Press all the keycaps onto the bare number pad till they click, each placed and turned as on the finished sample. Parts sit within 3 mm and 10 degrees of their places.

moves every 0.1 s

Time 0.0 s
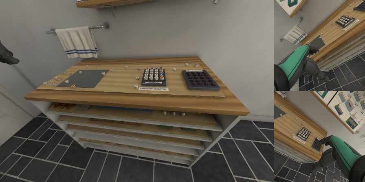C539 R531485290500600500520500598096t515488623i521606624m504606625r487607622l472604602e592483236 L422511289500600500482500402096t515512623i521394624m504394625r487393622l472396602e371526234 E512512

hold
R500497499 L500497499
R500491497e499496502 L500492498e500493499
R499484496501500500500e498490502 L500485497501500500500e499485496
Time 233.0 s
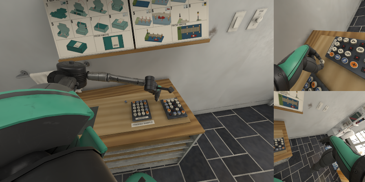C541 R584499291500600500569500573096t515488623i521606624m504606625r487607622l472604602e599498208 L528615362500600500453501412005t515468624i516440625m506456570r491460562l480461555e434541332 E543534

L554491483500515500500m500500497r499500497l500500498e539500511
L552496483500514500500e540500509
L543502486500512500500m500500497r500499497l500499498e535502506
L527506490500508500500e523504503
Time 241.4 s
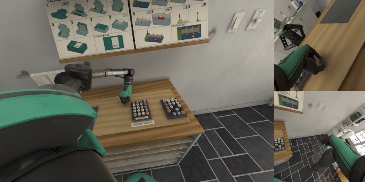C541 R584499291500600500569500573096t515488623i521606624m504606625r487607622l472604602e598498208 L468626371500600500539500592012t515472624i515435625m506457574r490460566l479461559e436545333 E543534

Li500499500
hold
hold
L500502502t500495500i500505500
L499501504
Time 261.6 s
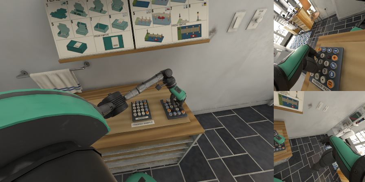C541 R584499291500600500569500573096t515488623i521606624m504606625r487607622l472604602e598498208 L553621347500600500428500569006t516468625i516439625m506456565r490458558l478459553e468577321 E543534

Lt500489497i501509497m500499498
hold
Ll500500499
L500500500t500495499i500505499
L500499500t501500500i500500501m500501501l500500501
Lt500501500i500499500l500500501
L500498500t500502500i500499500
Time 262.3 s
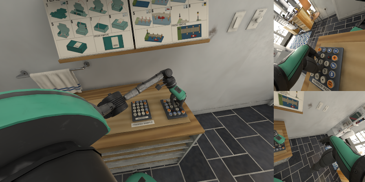C541 R584499291500600500569500573096t515488623i521606624m504606625r487607622l472604602e598498208 L553620347500600500428500569008t516470625i515438626m506456564r490457557l478459552e468577321 E543534

L500496500t500502500i500498499
L500491500t500502500i500497500
L499489502501500501500t500502500
L496489505504500504500m500500502r500500503l501502503
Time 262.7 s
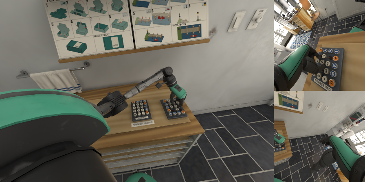C541 R584499291500600500569500573096t515488623i521606624m504606625r487607622l472604602e598498208 L552617348499600501428499569012t516472625i515435626m506456565r490457557l478459552e468577322 E543534

L495492507505500505500t499501500m500503504r500501504l500501503
L495495508505500505500i499499500m500501507r500503505l501502505
L495502507503500504500r500502504l501501504
L497508504r500502503l501501504
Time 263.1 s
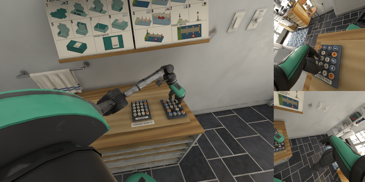C541 R584499291500600500569500573096t515488623i521606624m504606625r487607622l472604602e598498208 L550617351493599507428490569013t515473625i515434626m507457571r490460563l479461558e468574323 E543534

L499512501m500500502r500500502
L500516499m500500502r500500502
L499519500i500498500m500500502
L498518501r500500502
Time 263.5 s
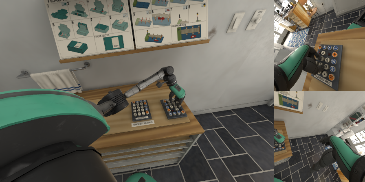C541 R584499291500600500569500573096t515488623i521606624m504606625r487607622l472604602e599498209 L552618351495600507428492569010t515473625i516439623m507457573r490460565l479461559e469575324 E543534

Li499494502
Li499492503
Li499490504
L495514503i499489504
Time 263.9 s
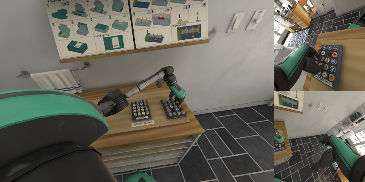C541 R584499291500600500569500573096t515488623i521606624m504606625r487607622l472604602e599498209 L552618351495600507428492569010t515473625i516439624m507457574r490460566l479461559e469575324 E543534

L495507502i499488504
L495500502i498488503
L494499502500498502500i499488502
L489498503500495500500i499490501
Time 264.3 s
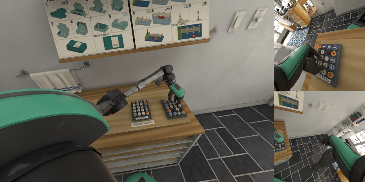C541 R584499291500600500569500573096t515488623i521606624m504606625r487607622l472604602e598498208 L550617351494600507428491568014t515473625i515432626m507457574r490460566l479461559e468575323 E543534

L474495507499485498500
L456492512498474496500i499498500
L437491517497463495500i500505499
L427493518497458494500i501508499
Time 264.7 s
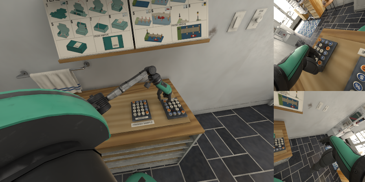C541 R584499291500600500569500573096t515488623i521606624m504606625r487607622l472604602e598498208 L530614357497600502406497535016t515473625i514428626m507457574r490460566l479461559e447577321 E543534

L431495515498460496500i501507499e414483479
L441497510499464498500e427471480
L448499508500468499500e440469479
L451499506500469499500e455488469
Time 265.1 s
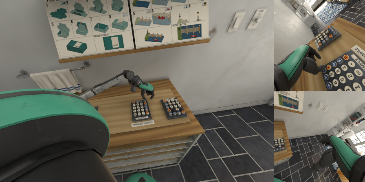C541 R584499291500600500569500573096t515488623i521606624m504606625r487607622l472604602e598497208 L506613362501600501401501485013t515473625i515433626m507457574r490460566l479461559e416568313 E543534

L452501505500469500500e471517458
L448501505499467500500e481531450
L438502505499462500500e483529444
L429501504499456501500e483522439
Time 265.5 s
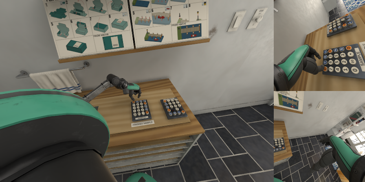C541 R584498291500600500569500573096t515488623i521606624m504606625r487607622l472604602e598497208 L484613364502600501420502441013t515473625i515433626m507457574r490460566l479461559e406576294 E543534

L423502500499452501500
L422502498499451501500
L423502495499451501500
L424503493499451501500
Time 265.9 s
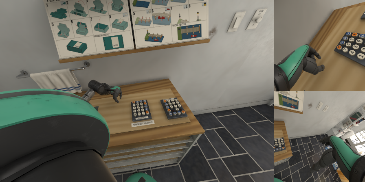C541 R584499291500600500569500573096t515488623i521606624m504606625r487607622l472604602e598498208 L454613364501600501474502403013t515473625i515433626m507457574r490460566l479461559e403583272 E543534

L424503490499451500500
L424503487499451500500
L425503483498451500500
L426503481498451500500e513510483
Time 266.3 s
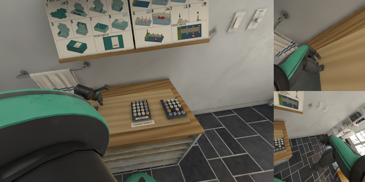C541 R584499291500600500569500573096t515488623i521606624m504606625r487607622l472604602e598498208 L424613358501600502539501408013t515473625i515433626m507457574r490460566l479461559e408588258 E543534

L427504478498451500500e512509489
L427504475498450500500e511509495
L428504471498450500500e510509500
L429504468498450500500e508508505
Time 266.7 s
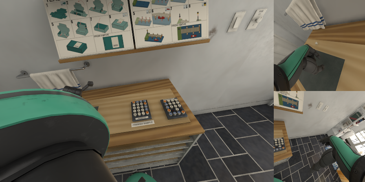C541 R584499291500600500569500573096t515488623i521606624m504606625r487607622l472604602e598498208 L395613349501600502588500453013t515473625i515433626m507457574r490460566l479461559e412591255 E543534

L429504465498451500500e506506509
L430504463498451499500e503504513
L431505460499451499500e500501515
L432506457499450499500e497498518
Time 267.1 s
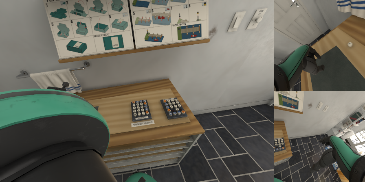C541 R584499291500600500569500573096t515488623i521606624m504606625r487607622l472604602e598498208 L367613334500600502598499517013t515473625i515433626m507457574r490460566l479461559e413592259 E543534

L433509453498451499500e494496520
L435512452498452499500e491492522
L444514455498458499500e489491520
L455513462499465499500e489489518
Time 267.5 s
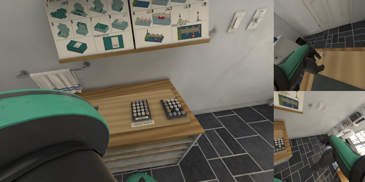C541 R584499291500600500569500573096t515488623i521606624m504606625r487607622l472604602e599497208 L342616317500600502571499571013t515473625i515433626m507457574r490460566l479461559e409589267 E543534

L472511474498477499500
L487508485498487499500
L497506493
hold
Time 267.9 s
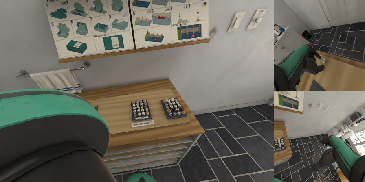C541 R584499291500600500569500573096t515488623i521606624m504606625r487607622l472604602e598498208 L336618312500600501558500581013t515473625i515433626m507457574r490460566l479461559e407587271 E543534

hold
hold
hold
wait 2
L497507496
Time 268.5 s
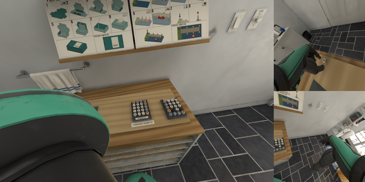C541 R584499291500600500569500573096t515488623i521606624m504606625r487607622l472604602e598498208 L336618312500600500558500581013t515473625i515433626m507457574r490460566l479461559e407587271 E543534

L493514493
L493519493
L496518496
L499514499
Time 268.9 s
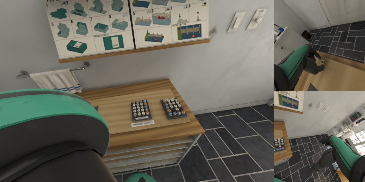C541 R584499291500600500569500573096t515488623i521606624m504606625r487607622l472604602e599498208 L334624310500600500558500581013t515473625i515433626m507457574r490460566l479461559e408588270 E543534

L500509500
hold
hold
hold
hold
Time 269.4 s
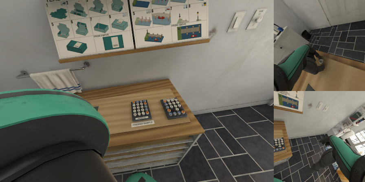C541 R584499291500600500569500573096t515488623i521606624m504606625r487607622l472604602e598498208 L334627310500600500558500581013t515473625i515433626m507457574r490460566l479461559e408588270 E543534

hold
Lt500494500i500506500
L500500500
L500501500t500494500i500507500
L500500501t500494499i501508499
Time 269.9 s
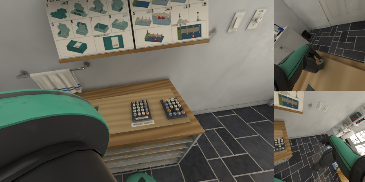C541 R584499291500600500569500573096t515488623i521606624m504606625r487607622l472604602e598498208 L334627309500600500558500581007t515468625i515436626m507457574r490460566l479461559e408588270 E543534

L500495501t500497499i501506499
L500490501t501493498i502509497m500499499r500499498l500500499
L503488502501501500500t501489496i502510496m500500497r500500497l501500497
L509488506501504500500t501492498i501506498r500500497
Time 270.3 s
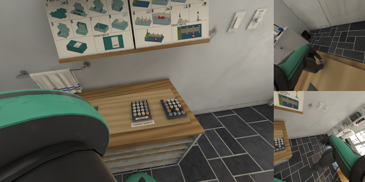C541 R584499291500600500569500573096t515488623i521606624m504606625r487607622l472604602e599498208 L334624310500600500558500581005t515468625i516439626m507456573r490460564l479461558e408588270 E543534

L524486517500511500500t500494499i500505499m500500497r500500497
L539481529499518500500m500500497r500500497l500499498e508508491
L556480538500526500500m500500497r500499498e511510489
L567482543500531500500t501493498i501507498m500500497r500499498l500499498e517514493
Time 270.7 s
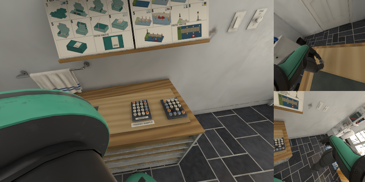C541 R584499291500600500569500573096t515488623i521606624m504606625r487607622l472604602e598498208 L352616322500600501579500562006t515468625i515438626m507457568r490460561l479460555e411591267 E543534

L574488544500534500500t501492497i501508497r500499498e520516495
L575494542500535500500t501491497i501509497m500499498r500499498l500499498e517513496
L576499539499535499500t502490497i502510497m500500497r500499498l500499498e512509494
L576500536500535499500t502489497m500500497r499499498e509505496
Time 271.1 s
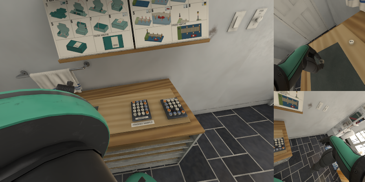C541 R584499291500600500569500573096t515488623i521606624m504606625r487607622l472604602e598498208 L381614338499600500598501519005t515467624i516439626m507456565r490458558l478459553e417596264 E543534

L577500532500535499500i502511497m500499497r499499498l500499498e507504497
L577500529500535499500e504503499
L578500526500535499500r500499498e502502502
L578500523500536499500e501501505
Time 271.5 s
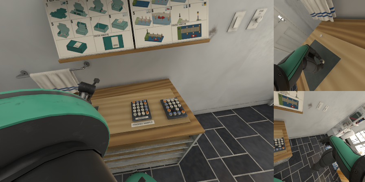C541 R584499291500600500569500573096t515488623i521606624m504606625r487607622l472604602e598498208 L412614349500600500596500472006t516467624i516439626m507455563r490457556l478458551e419597264 E543534

L579500519500536500500e500500508
L579500516500535500500e500499512
L580500513500535499500e501499515
L580500510500535499500e502499518
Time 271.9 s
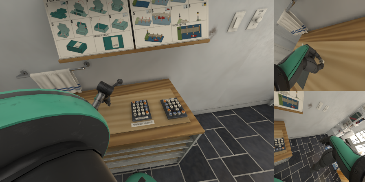C541 R584499291500600500569500573096t515488623i521606624m504606625r487607622l472604602e598498208 L443614356500600500572500430006t516467624i516439626m507455563r490457556l478458551e419597269 E543534

L580500506500535499500e503499521
L580500503500535499500e505499524
L581500499500535499500e508499527
L581501496500535500500
